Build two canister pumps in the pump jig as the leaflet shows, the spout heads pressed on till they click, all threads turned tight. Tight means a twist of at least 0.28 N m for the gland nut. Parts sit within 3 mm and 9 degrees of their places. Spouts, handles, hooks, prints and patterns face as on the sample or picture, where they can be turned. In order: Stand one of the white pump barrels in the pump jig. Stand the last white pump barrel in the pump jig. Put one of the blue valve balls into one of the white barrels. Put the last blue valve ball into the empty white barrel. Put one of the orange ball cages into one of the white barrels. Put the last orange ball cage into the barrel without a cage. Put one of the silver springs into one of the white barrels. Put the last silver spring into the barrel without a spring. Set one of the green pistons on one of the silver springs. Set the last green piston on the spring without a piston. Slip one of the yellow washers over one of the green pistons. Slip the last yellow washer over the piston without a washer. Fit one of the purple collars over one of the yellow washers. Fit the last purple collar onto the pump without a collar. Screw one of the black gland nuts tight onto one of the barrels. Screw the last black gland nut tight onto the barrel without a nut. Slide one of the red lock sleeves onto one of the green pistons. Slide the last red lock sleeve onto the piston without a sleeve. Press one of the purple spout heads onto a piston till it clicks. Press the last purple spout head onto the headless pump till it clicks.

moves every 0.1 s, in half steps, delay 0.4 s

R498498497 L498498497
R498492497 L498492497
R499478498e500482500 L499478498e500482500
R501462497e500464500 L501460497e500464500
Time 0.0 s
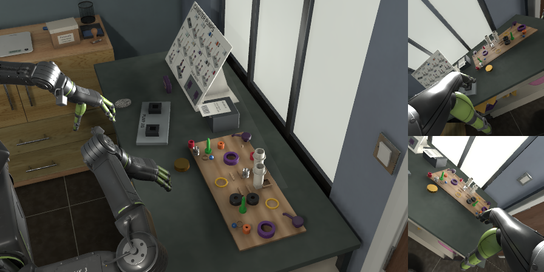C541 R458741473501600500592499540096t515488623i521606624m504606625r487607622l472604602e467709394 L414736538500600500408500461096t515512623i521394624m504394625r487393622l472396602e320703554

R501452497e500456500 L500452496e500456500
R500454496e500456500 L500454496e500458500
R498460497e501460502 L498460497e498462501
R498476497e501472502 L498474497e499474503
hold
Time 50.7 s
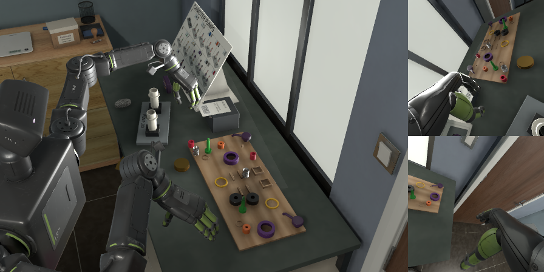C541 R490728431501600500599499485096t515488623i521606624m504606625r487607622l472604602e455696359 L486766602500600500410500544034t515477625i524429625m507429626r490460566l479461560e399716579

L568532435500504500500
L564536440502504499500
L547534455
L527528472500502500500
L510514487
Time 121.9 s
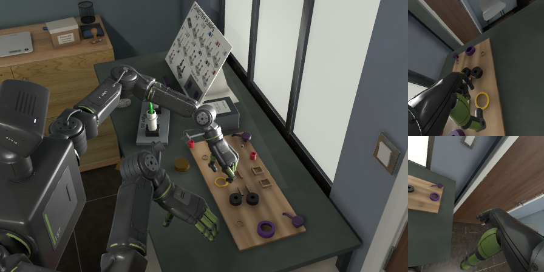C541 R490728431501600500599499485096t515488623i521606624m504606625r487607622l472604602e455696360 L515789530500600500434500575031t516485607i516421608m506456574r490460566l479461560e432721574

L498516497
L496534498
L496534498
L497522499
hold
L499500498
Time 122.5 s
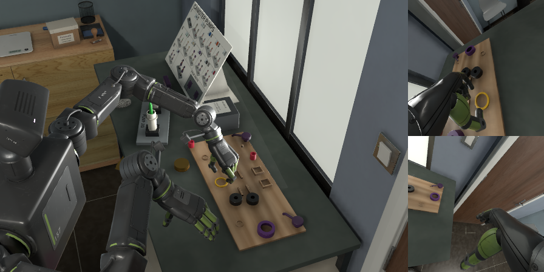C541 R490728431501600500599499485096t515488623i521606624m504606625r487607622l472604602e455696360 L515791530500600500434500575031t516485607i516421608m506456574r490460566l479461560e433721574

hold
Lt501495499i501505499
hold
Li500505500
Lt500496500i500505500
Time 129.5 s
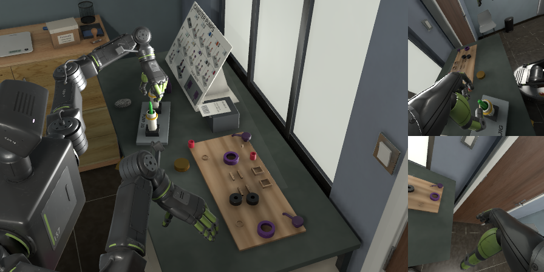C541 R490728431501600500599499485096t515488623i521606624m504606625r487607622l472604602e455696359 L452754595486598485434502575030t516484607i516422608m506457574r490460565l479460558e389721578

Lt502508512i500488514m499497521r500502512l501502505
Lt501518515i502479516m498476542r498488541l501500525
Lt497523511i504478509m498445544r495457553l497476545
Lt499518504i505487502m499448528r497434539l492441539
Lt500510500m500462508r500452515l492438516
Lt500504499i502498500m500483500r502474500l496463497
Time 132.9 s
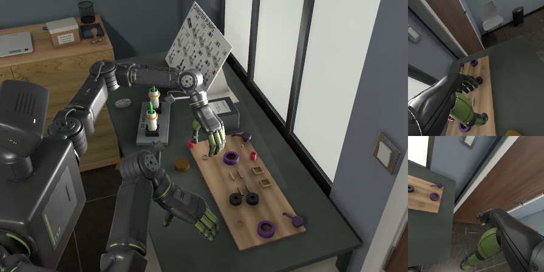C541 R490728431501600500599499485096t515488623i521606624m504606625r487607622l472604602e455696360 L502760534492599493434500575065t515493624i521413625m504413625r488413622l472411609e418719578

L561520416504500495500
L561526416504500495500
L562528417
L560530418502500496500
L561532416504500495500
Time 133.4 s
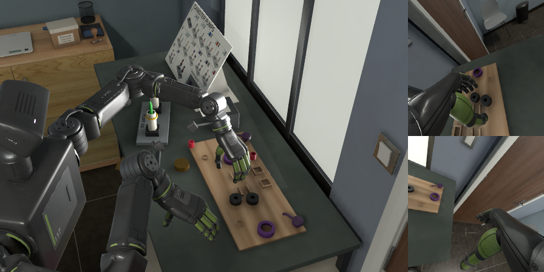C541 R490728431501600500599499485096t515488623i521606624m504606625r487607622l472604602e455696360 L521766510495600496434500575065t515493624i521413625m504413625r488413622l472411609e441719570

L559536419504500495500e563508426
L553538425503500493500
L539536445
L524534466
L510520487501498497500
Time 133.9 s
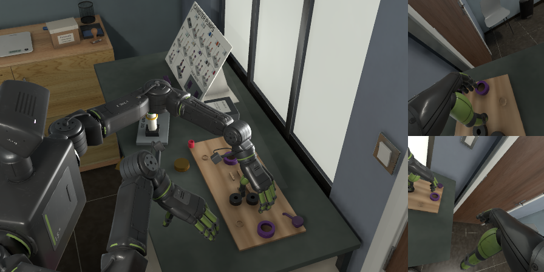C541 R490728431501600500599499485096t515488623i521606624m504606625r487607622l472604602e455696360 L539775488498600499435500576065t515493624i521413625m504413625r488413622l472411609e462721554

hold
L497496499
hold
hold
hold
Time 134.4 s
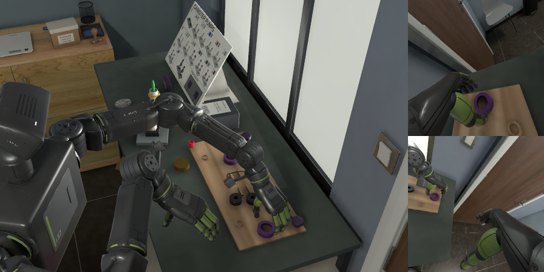C541 R490728431501600500599499485096t515488623i521606624m504606625r487607622l472604602e455697360 L547784477500600500434500575065t515493624i521413625m504413625r488413622l472411609e472725540

L497518499
L496536498
L496534498
L499518498t500494500i500506500m500505500r500505500l500506500
L497508499
L496502498i500506500m500505500r500505500l500505500
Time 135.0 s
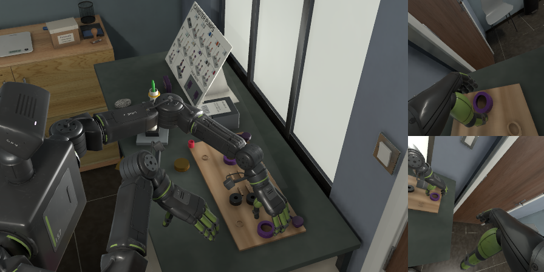C541 R490728431501600500599499485096t515488623i521606624m504606625r487607622l472604602e455697360 L547787477500600500434500575065t515493624i521413625m504413625r488413622l472411609e472726540

Lt499495500i500505500m500505500r500505500l500505500
Li500505500m500505500r500505500l500506500
Lt500496500i500505500m500505500r500505500l500505500
Lt500498500i500501500m500500499r500505500
Lt501493500i500502500
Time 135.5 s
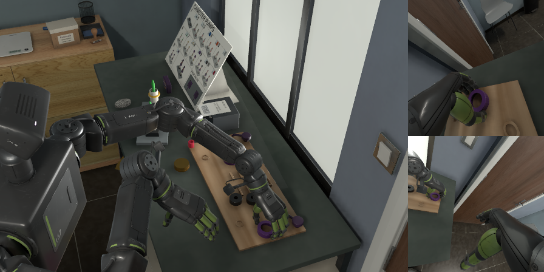C541 R490728431501600500599499485096t515488623i521606624m504606625r487607622l472604602e455697360 L547791477500600500434500575053t516487624i521420625m504419625r488418622l473418609e472729540

L496494500t501488499i500504500m500501500
L489482509m500503500
L480466521t501489499i499507499m500505500r500502500l500502500
L462456545502498499500i499509499m500506499
L443452568502496499500r500502500l500502500
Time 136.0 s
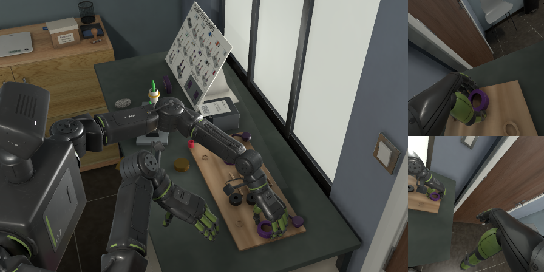C541 R490728431501600500599499485096t515488623i521606624m504606625r487607622l472604602e455697360 L547791477500600500434500575050t515486624i521422625m504420625r488425622l472423609e472729540

L435456578502496499500t500489498i500508499e439472577
L433458579502498499500
L434460576502498499500
L433462579502496499500
L433464579502496499500
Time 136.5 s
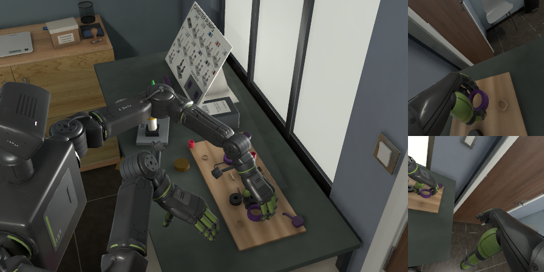C541 R490728431501600500599499485096t515488623i521606624m504606625r487607622l472604602e455697360 L539783487501600501433500574048t515485625i521422625m504421625r488427622l472425609e464724551

L433464579503496501500
L433464581503498501500
L434466580502498499500
L433466579503496498500
L432466580
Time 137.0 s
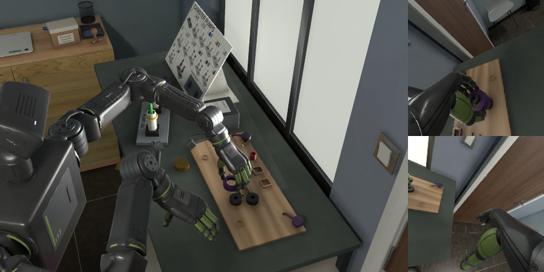C541 R490728431501600500599499485096t515488623i521606624m504606625r487607622l472604602e455697360 L519772511504600503430501572048t515485624i521423625m504421625r488428622l472426609e442720570

L433468579502498499500
L434468580502496499500e411512508
L433470581503496501500e413518504
L433470581503498501500
L434470580502496499500
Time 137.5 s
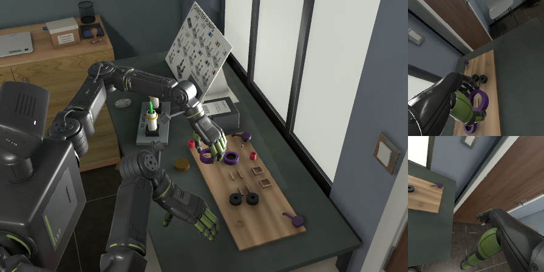C541 R490728431501600500599499485096t515488623i521606624m504606625r487607622l472604602e455697360 L501763533506600505428500570048t515485624i521423625m504421625r488428622l472426609e416720579

L433472581502496499500
L430474581502496499500
L432474580503496498500e442518486
L431474582e454520486
L433478581503498501500
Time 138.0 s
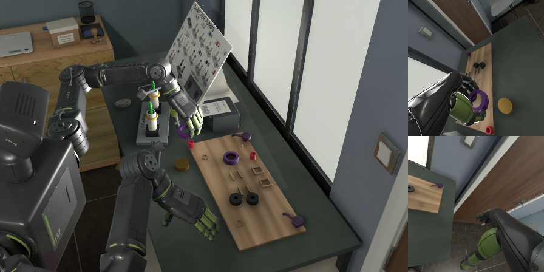C541 R490728431501600500599499485096t515488623i521606624m504606625r487607622l472604602e455697360 L484756554507600507426500567048t515485624i521423625m504421625r488428622l472426609e393724579

L434482583503496501500
L434486580502496499500
L443494568502498499500
L454506554503498501500
L470526532503498501500
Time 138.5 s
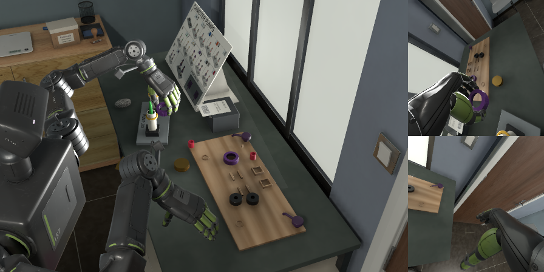C541 R490728431501600500599499485096t515488623i521606624m504606625r487607622l472604602e455697360 L463750579508599510424500565048t515485624i521423625m504421625r488428622l472426609e377728575

L487544513
L497552502
L499552498
L501550497e494522494
L501544497
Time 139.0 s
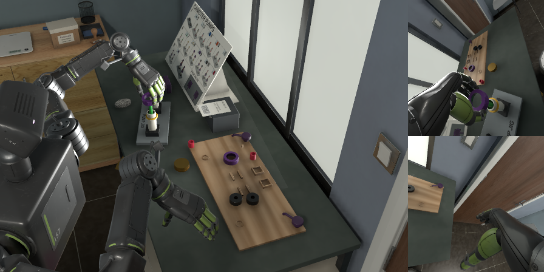C541 R490728431501600500599499485096t515488623i521606624m504606625r487607622l472604602e455697360 L451753594509599511422500563048t515485624i521423625m504421625r488428622l472426609e370729572

L499524498
hold
hold
hold
L499498498
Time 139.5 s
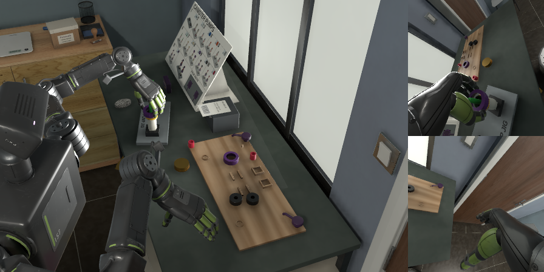C541 R490728431501600500599499485096t515488623i521606624m504606625r487607622l472604602e455697360 L451767594509599511422500563048t515485624i521423625m504421625r488428622l472426609e368734570

hold
L499504498
L501508497
L502506499
L504502502
L506500506
L506500506
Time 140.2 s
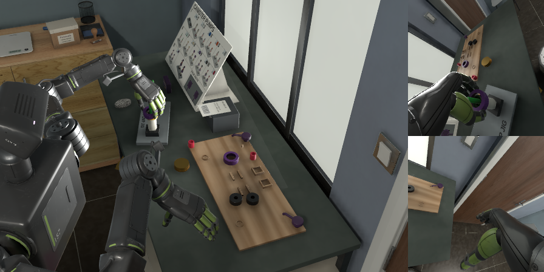C541 R490728431501600500599499485096t515488623i521606624m504606625r487607622l472604602e455697360 L451768594509599511422500563048t515485624i521423625m504421625r488428622l472426609e367734570

L504502502497500502500
L502502499493500504500
L498504497491500508500
L497506495490500511500
L498502497493500507500
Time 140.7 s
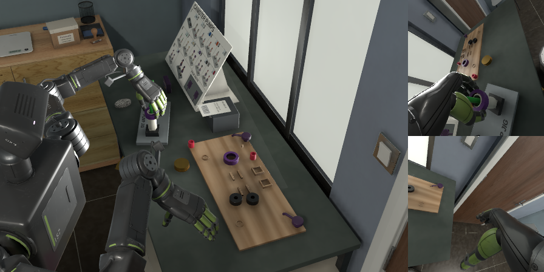C541 R490728431501600500599499485096t515488623i521606624m504606625r487607622l472604602e455697360 L452769595509599511422500563048t515485624i521423625m504421625r488428622l472426609e368734570

hold
L499498498
hold
hold
L499504498
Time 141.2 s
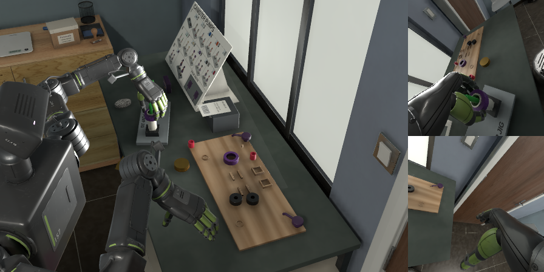C541 R490728431501600500599499485096t515488623i521606624m504606625r487607622l472604602e455697360 L452771595503600503422500563048t515485624i521423625m504421625r488428622l472426609e372733572

L497510499498500501500t501491499i499505499m500503499
Lt500497500i500502500m500501500
L498500497t500501500i500499500m500499500r500499500l500499500
Lt500503500i500497500m500497500r500496500l500496500
Lt500505500i500495500m500495500r500494500l500494500
Lt500506500i500493500m500494500r500488500l501491500
Lt500504500i500496500m500497500
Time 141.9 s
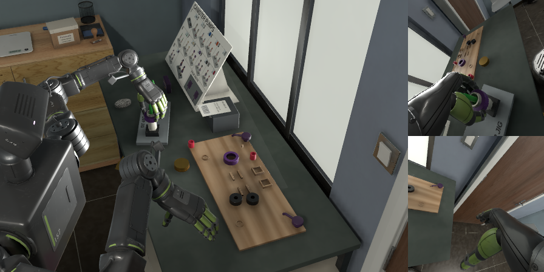C541 R490728431501600500599499485096t515488623i521606624m504606625r487607622l472604602e455697360 L451772595502600502422500563049t515485624i521422625m504421625r488428622l472426609e372733572

Li500498500
L499494498l500498500
L499472498l500498500
L501444497l500498500
L501418497t500499500l500498500
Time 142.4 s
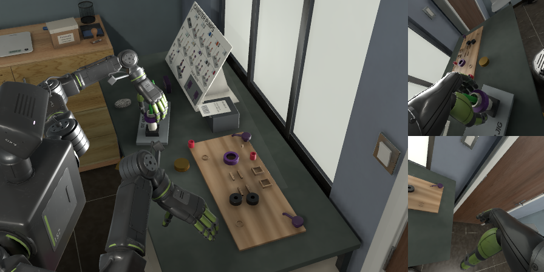C541 R490728431501600500599499485096t515488623i521606624m504606625r487607622l472604602e455697360 L451772595502600502422500563062t515492624i521415625m504415625r488416622l473416609e372733572

L504406495500498500500t500501500i500498500m500498500r500498500l500499500
L529422482500486500500l500499500
L556450468500476500500i500499500l500498500
L577480457500470500500e527494509
L587504454500468500500e532494511
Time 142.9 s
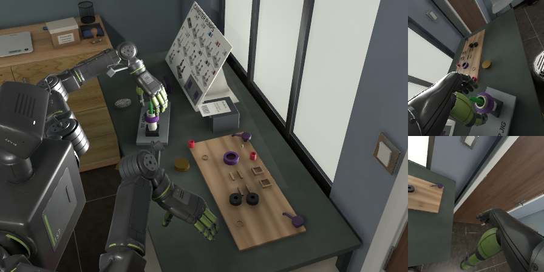C541 R490728431501600500599499485096t515488623i521606624m504606625r487607622l472604602e455697360 L451762595502600502422500563062t515492624i521415625m504415625r488415622l473413609e373730573

L588518453500466500500e534494510
L587524451500466500500
L586528449499466498500
L583534451499468498500
L582534454499468498500
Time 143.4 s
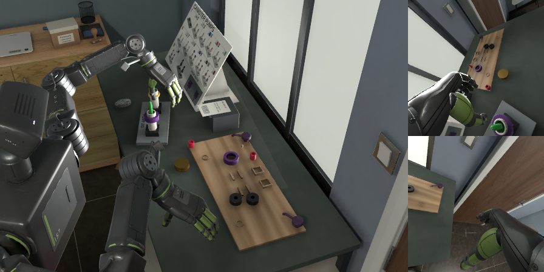C541 R490728431501600500599499485096t515488623i521606624m504606625r487607622l472604602e455697360 L467751587502600502411500545065t515493624i521413625m504413625r488413622l473410609e380726576

L582536454502466499500
L582538454502466499500e575494503
L580542455499466498500
L579544456499466498500
L577546457502468499500
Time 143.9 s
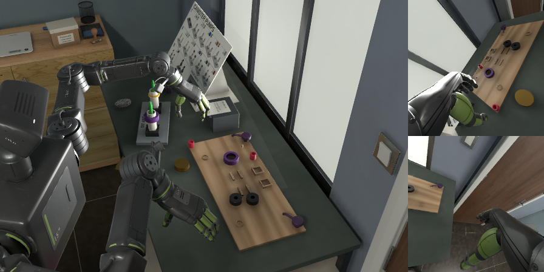C541 R490728431501600500599499485096t515488623i521606624m504606625r487607622l472604602e455696360 L489758576500600501402500518065t515493624i521413625m504413625r488413622l473410609e393722579

L571554459502468499500
L562556464501468497500
L544548476501474497500
L524540485499482498500
L506520494
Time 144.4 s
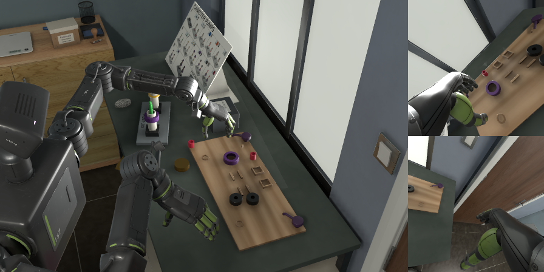C541 R490728431501600500599499485096t515488623i521606624m504606625r487607622l472604602e455697360 L514772563500600501401500484065t515493624i521413625m504413625r488413622l473410609e416720579

L499504498500498500500
hold
hold
L499518498
L499536498
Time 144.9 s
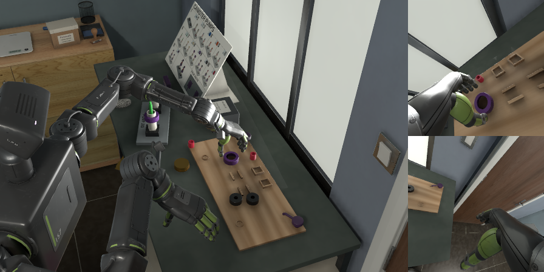C541 R490728431501600500599499485096t515488623i521606624m504606625r487607622l472604602e455697360 L525784557500600500406500465065t515493624i521413625m504413625r488413622l473410609e430722575

L497534499
L497520499t500494500i500505500m500505500r500505500l500504500
L497508499
L496502498i500505500m500505500r500505500l500504500
Lt500496500i500505500m500505500r500505500l500504500
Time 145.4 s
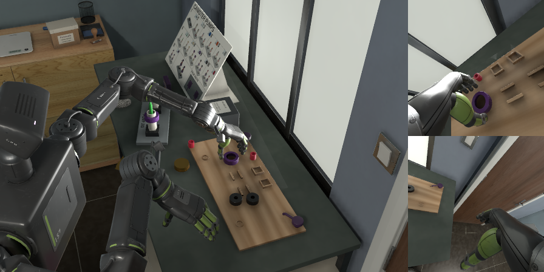C541 R490728431501600500599499485096t515488623i521606624m504606625r487607622l472604602e455697360 L525788557500600500407500464065t515493624i521413625m504413625r488413622l473410609e431723575

Lt500496500i500505500m500505500r500505500l500505500
Lt500496500i500505500m500505500r500505500
Lt500499500i500501500m501500500r500505500l500506500
Lt500494500i500502500m500500499
L497494499t501489499i500504499m500501499
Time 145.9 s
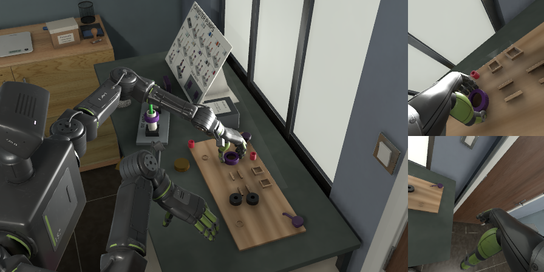C541 R490728431501600500599499485096t515488623i521606624m504606625r487607622l472604602e455697360 L525792557500600500407500464053t515487624i521420625m504419625r488419622l473416609e432723574

L490478506t501488498i499505499m500503499
L480460517503500501500t501488499i499507499m500505500r500502500l500501500
L459446537l500502500
L440442555503500501500t500490499i500508499
L430442566504500502500
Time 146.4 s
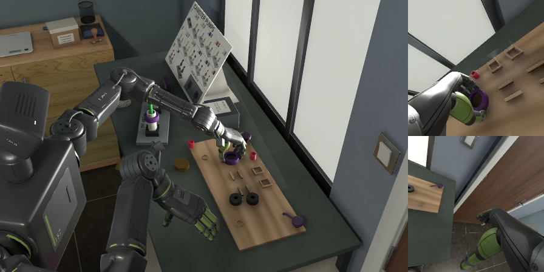C541 R490728431501600500599499485096t515488623i521606624m504606625r487607622l472604602e455697360 L525792557500600500407500464050t515485624i521421626m504421625r488426622l473424609e432723574

L429446567504500502500
L430448566504500502500e423498512
L430450569504500502500e424504507
L429452567504500502500e427504503
L429452567e432504497
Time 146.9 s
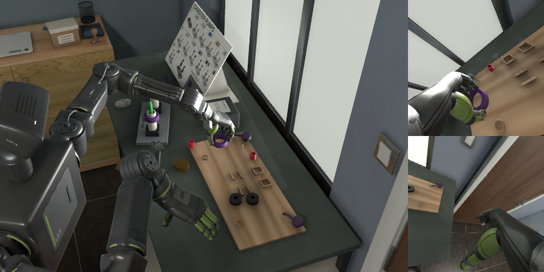C541 R490728431501600500599499485096t515488623i521606624m504606625r487607622l472604602e455697360 L513779569499600503407500464049t515485625i521422625m504421626r488427622l473426609e416720579

L426452571504500502500e436504495
L428456570504500502500e442502493
L426456571504500502500e445502491
L426458571504500502500e452506490
L426460574506500501500e459504490
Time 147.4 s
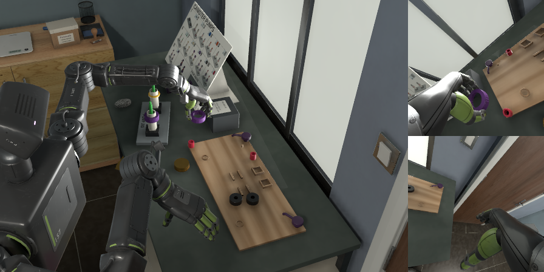C541 R490728431501600500599499485096t515488623i521606624m504606625r487607622l472604602e455697360 L496767586498600506407500464049t515485624i521422625m504421626r488427622l473426609e395721579

L426462571e463506490
L426468571504500502500
L426472571504500502500
L434484564
L447500551503500501500
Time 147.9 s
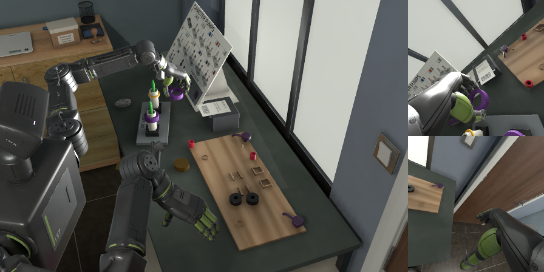C541 R490728431501600500599499485096t515488623i521606624m504606625r487607622l472604602e455697360 L473754609496599510407500464049t515485624i521422625m504421626r488427622l473426609e380722576

L467522530
L486542511503500501500
L497552502
L499554498
L499550498
